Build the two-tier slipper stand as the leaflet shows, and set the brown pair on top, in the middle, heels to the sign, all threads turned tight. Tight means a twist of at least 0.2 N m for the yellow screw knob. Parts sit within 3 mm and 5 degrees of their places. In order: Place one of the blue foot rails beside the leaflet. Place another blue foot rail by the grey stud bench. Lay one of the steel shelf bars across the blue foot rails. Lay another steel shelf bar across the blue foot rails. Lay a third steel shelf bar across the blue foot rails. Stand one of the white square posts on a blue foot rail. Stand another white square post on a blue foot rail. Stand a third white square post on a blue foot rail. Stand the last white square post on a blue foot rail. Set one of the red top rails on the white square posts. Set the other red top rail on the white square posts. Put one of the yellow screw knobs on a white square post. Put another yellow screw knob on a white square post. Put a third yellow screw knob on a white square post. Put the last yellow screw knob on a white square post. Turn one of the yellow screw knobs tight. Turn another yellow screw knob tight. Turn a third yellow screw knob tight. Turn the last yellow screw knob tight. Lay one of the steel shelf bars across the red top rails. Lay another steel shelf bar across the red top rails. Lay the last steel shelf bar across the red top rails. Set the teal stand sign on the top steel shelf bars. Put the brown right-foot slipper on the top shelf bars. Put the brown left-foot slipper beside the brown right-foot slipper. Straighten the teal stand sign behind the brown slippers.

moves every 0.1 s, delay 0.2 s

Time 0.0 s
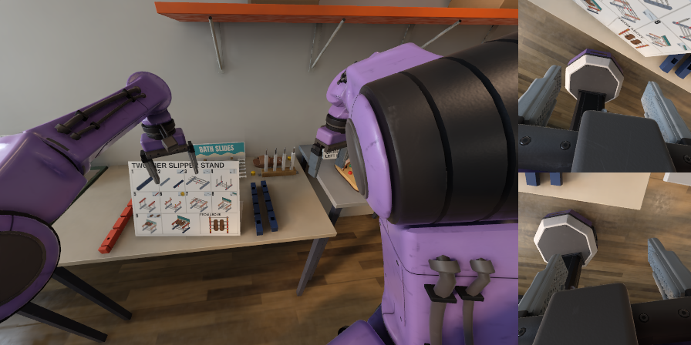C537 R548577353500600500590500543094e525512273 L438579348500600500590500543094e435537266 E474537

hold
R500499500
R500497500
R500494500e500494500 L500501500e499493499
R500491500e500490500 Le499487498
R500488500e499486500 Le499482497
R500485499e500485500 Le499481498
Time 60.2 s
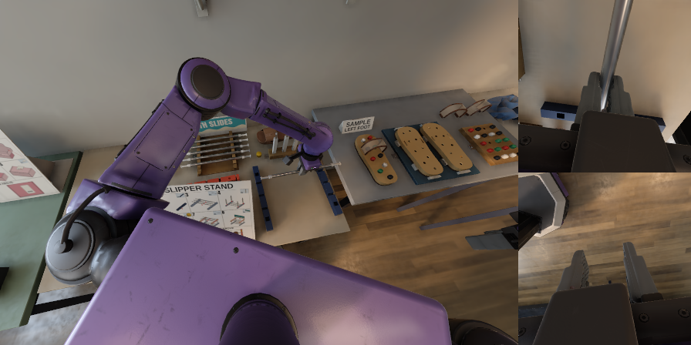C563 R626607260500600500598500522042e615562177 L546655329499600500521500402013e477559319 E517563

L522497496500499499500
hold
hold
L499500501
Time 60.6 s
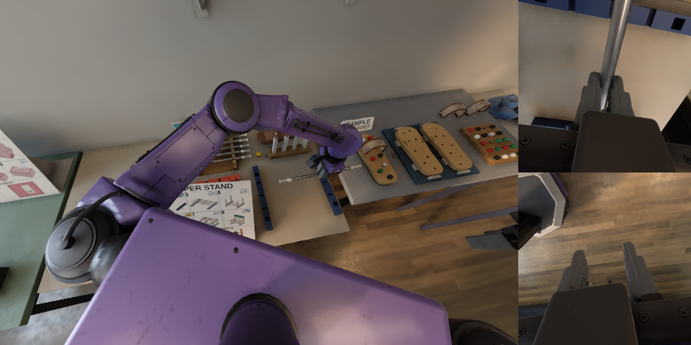C563 R625607260500600500598500522042e615562177 L559654326500600500522500402013e484562314 E517563

hold
L498501499e497503503
L485506497
L469514494
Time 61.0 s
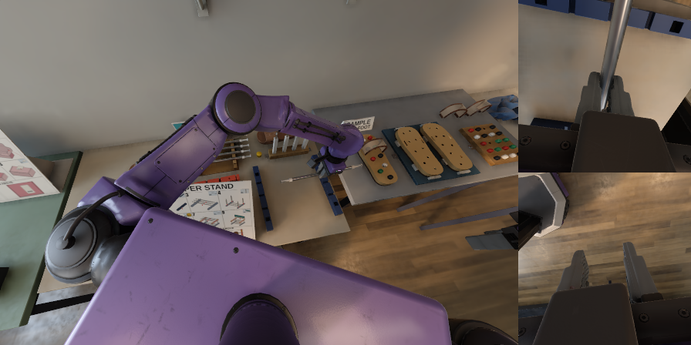C563 R626607260500600500598500522042e616562177 L559654326500600500522500402013e484563314 E517563

L455524492
L450534491
L455544491e482507512
L465549493e490517508
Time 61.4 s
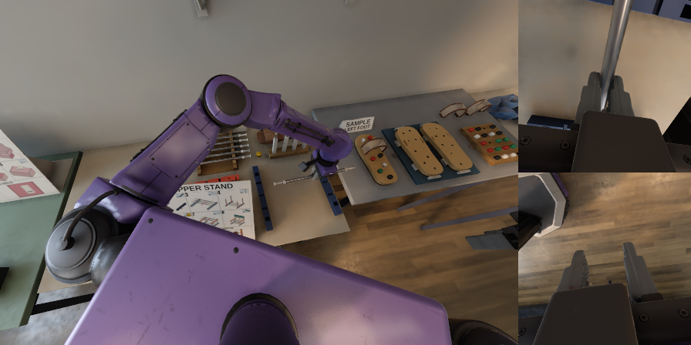C563 R626607260500600500598500522042e616562177 L547661324500600500522500402013e477560319 E517563

L478546495e498523504
L489539497e501523501
L496529499e504521499
L499520499
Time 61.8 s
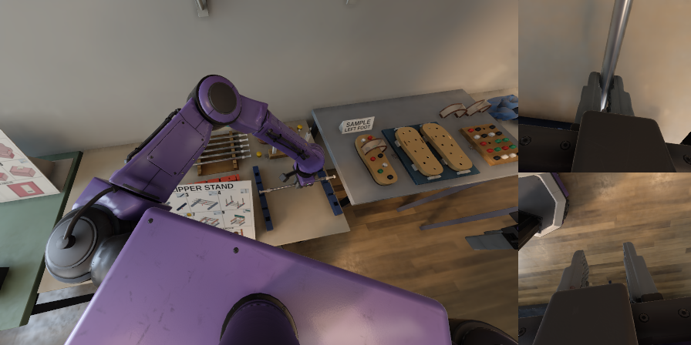C563 R626607260500600500598500522042e615562177 L538676322500600500522500402013e474566321 E517563

L500511500
L500504500
hold
hold
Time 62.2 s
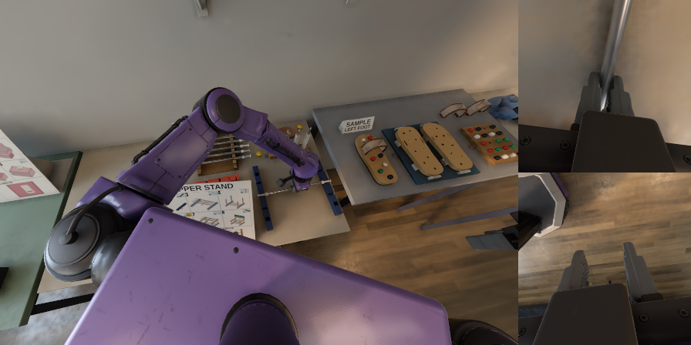C563 R626607260500600500598500522042e616562177 L537682322500600500522500402013e475570321 E517563

hold
L500503500
L500506500
L500506500
hold
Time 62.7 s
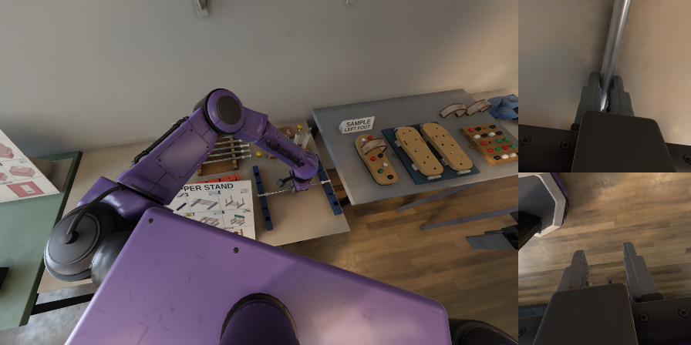C563 R626607260500600500598500522042e616562177 L537683322500600500522500402013e476571320 E517563

hold
L499501500500500500513
hold
hold
L500500500
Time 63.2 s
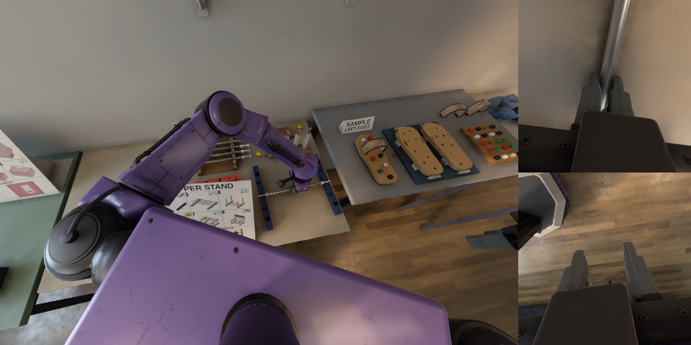C563 R626607260500600500598500522042e616562177 L537684322500600500522500402026e476572320 E517563

L500498500
L500488500
L496477502
L482469508e480471509
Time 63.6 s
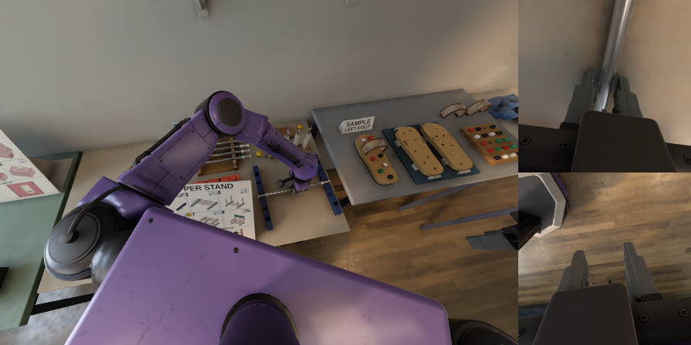C563 R626607260500600500598500522042e616562177 L537684322500600500522500402026e476571320 E517563

L464467514500501500500e465468514
L448471519e455467515
L439477523500501500497e447471514
L435483524500501500497e445476511
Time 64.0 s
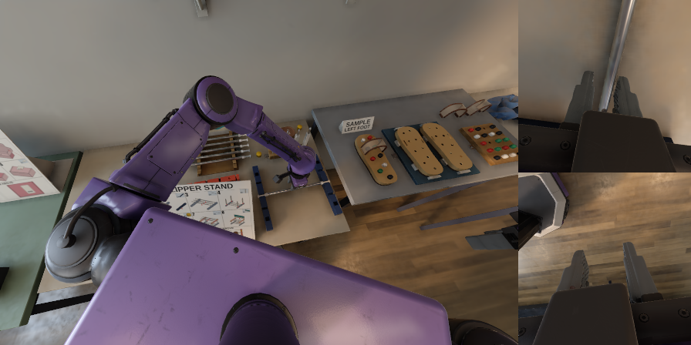C563 R625607260500600500598500522042e615562177 L530674325500600500521500402026e466560324 E517563

L434487525e442482508
L434489525e442485504
L434491525e442488500
L433493525500501501500e442492497
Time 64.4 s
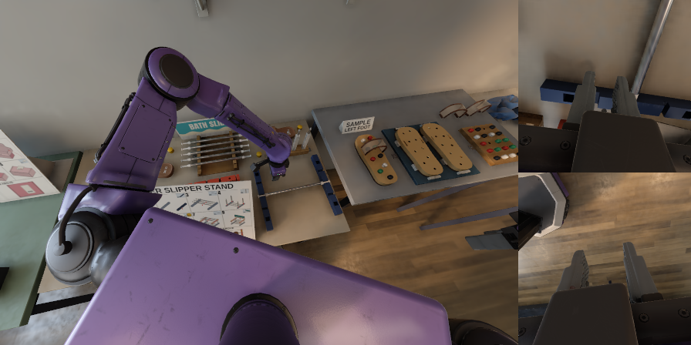C563 R626607260500600500598500522042e616562177 L508668333501600500520500402023e446553327 E517563

L433495525e442496494
L433496525
L433498525
L433500525500501500500e447503484
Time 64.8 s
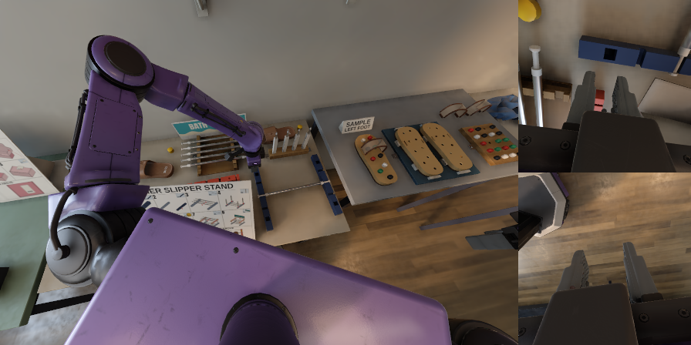C563 R626607260500600500598500522042e616562177 L483665343500600500519500402023e426550326 E517563

L433502525e450509483
L434506525e454512482
L437512524500501501500e462515484
L451521519
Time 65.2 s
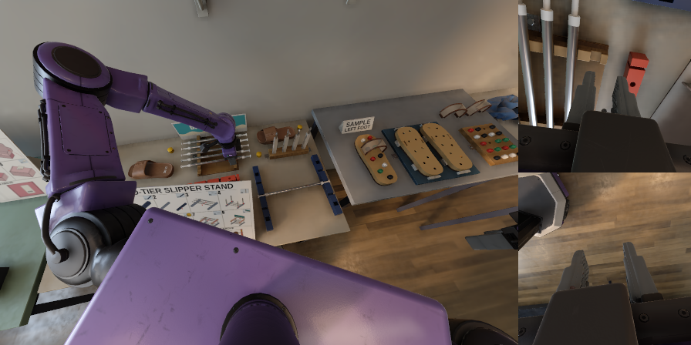C563 R626607260500600500598500522042e616562177 L463665351501600500519500402023e408552320 E517563

L467527512
L484522506
hold
L499503501
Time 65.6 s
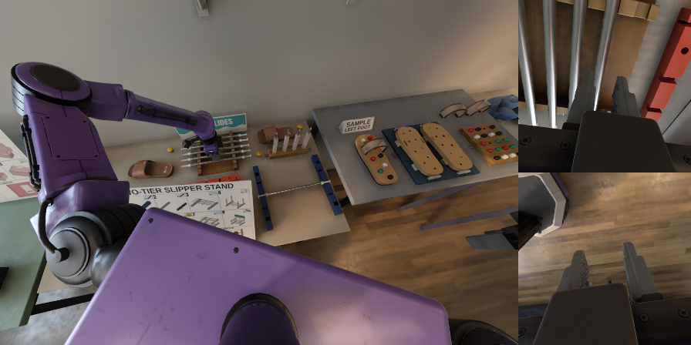C563 R626607260500600500598500522042e616562177 L447672357500600500518500402023e403558318 E517563

hold
hold
hold
L501509500
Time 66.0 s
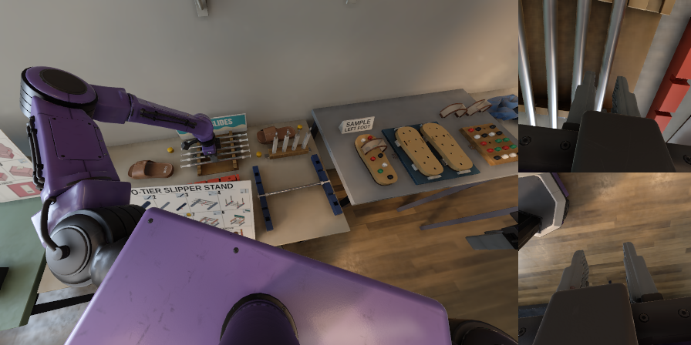C563 R626607260500600500598500522042e616562177 L446674357500600500518500402023e403558318 E517563

L501518500
L500524500
L500522500
L500515500
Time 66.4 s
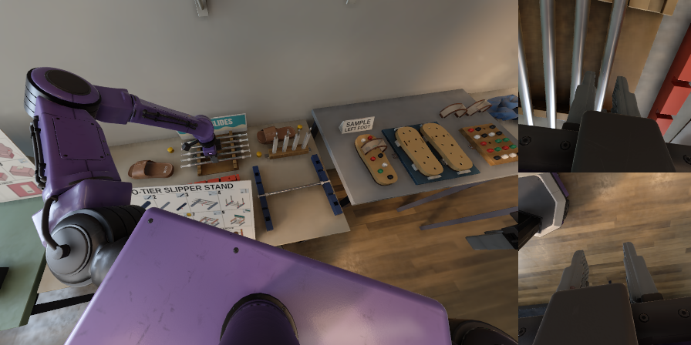C563 R626607260500600500598500522042e616562177 L446678357500600500518500402023e405561320 E517563

hold
hold
hold
L500499500500500500477
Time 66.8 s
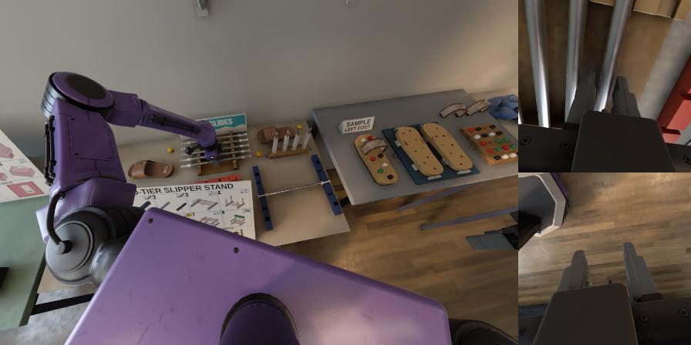C563 R626607260500600500598500522042e616562177 L446682357500600500518500402023e407563321 E517563

hold
hold
hold
L500498500
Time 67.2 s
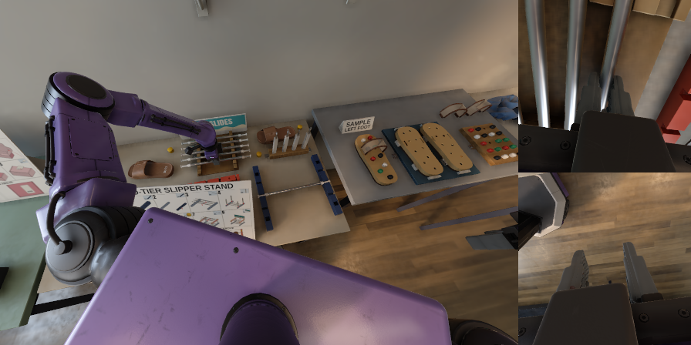C563 R626607260500600500598500522042e616562177 L446682357500600500518500402013e406562321 E517563

L501488500
L505477499e492489494
L521470495
L539469491
L555472487
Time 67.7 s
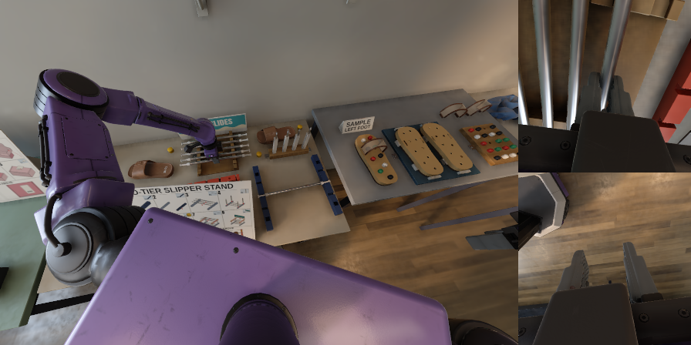C563 R626607260500600500598500522042e616562177 L448676356500600500518500402013e405559320 E517563

L563476486499499500500e537484513
L567481484e541488513
L568484485e544490512
L568486484e548493511
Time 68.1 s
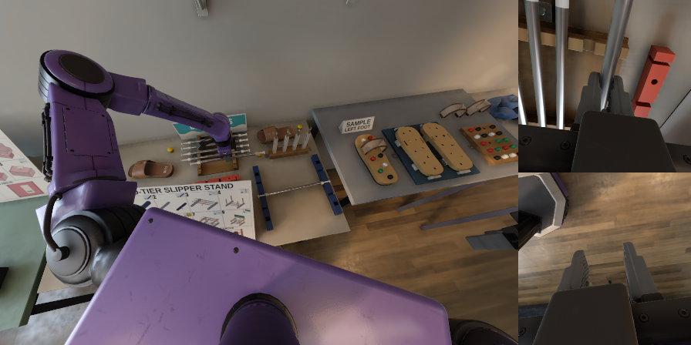C563 R626607260500600500598500522042e615562177 L471667351500600500519500402013e416553323 E517563

L568486484e550493508
L569487484500499500500e551497506
L569488484e551499503
L569489484e551501500
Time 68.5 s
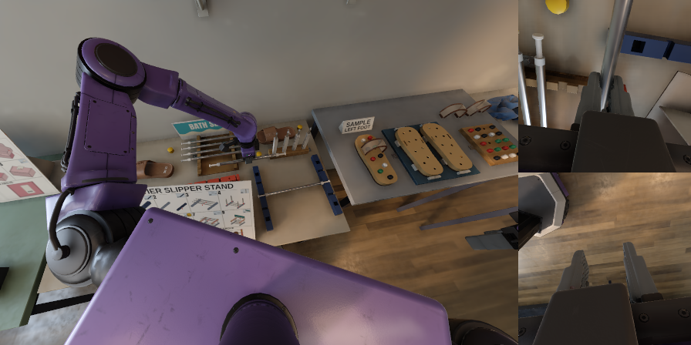C563 R626607260500600500598500522042e616562177 L492663347499600500519500402013e434551327 E517563

L568489484e551502497
L568490484e551506495
L569490484500499499500e551508492
L569491484e551511489
